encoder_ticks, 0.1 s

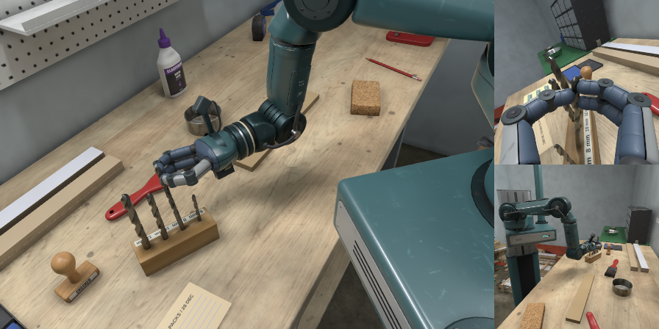R joints 22 -72 74 98 119 86 -65, 299 394 130, -37 93 -1, 88 35 -31, 1, tips 0 -9 107, 10 7 109, -10 7 109. Torso joints 800. Camera -100 314 494, 73 -10 -68, -20 -98 -8
2294,1225,2886,3163,3400,3023,1312,1,0,-9,107,10,7,109,-10,7,109,800

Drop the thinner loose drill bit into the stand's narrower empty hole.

2305,1206,2882,3175,3409,3027,1264,0,0,1,101,10,0,104,-10,-1,104,800
